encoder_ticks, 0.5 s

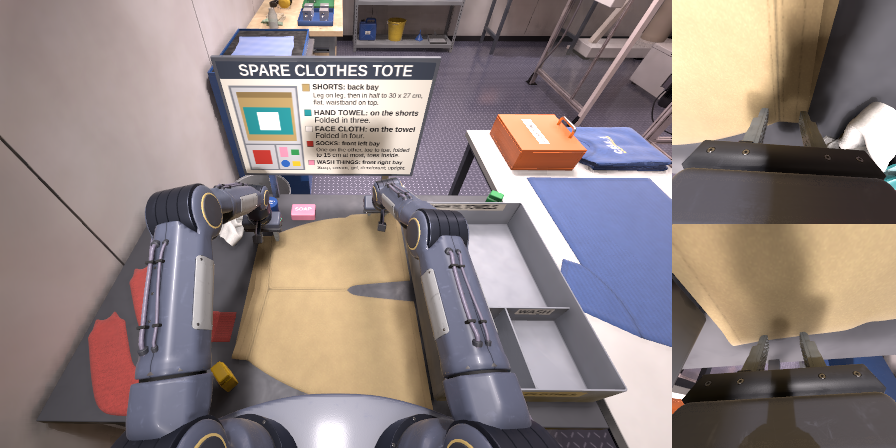R joints -5 86 -11 33 -17 35 13, 779 -145 18, 47 0 -88, 0 100 0, 44. L joints 1 71 -9 57 -16 42 6, 666 222 17, 17 0 -99, 0 100 0, 44. Torso joints 574. Base. Head 0 49. Camera 53 0 785, 66 0 -75, 0 -100 0
1996,3022,1920,2425,1859,2450,2195,44,2058,2850,1947,2696,1864,2529,2118,44,574,0,0,2048,2048,2602

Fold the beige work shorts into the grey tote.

1995,3026,1918,2425,1859,2445,2198,34,2058,2857,1947,2690,1864,2529,2120,34,574,0,0,2048,2049,2601
